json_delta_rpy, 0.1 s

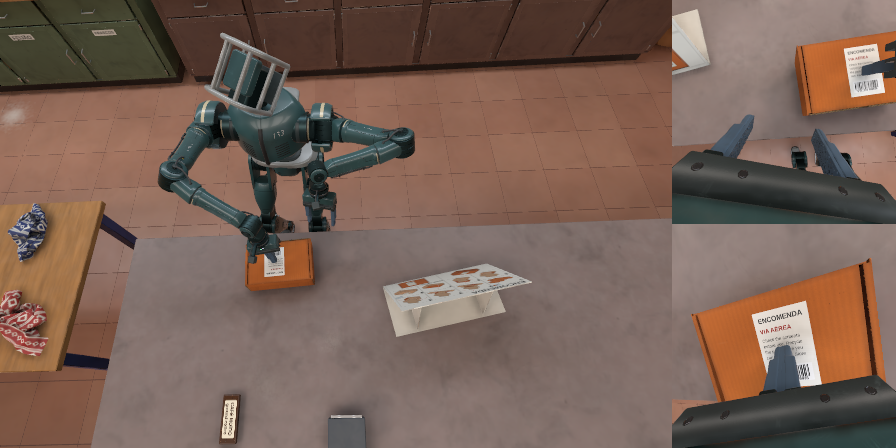R 511 47 101, 21 21 -95, 16 -97 -18, 0. L 386 227 199, 41 3 -91, -20 -97 -12, 81. Base. Camera 953 369 1414, -41 -7 -91, -7 100 -4

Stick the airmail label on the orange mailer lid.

{"right": {"position": {"x": -10.8, "y": -2.0, "z": 5.2}}, "left": {"position": {"x": -1.2, "y": 5.8, "z": 1.9}, "rotation": {"roll": -1.3, "pitch": 1.5, "yaw": 2.0}, "grip": 0.77}}
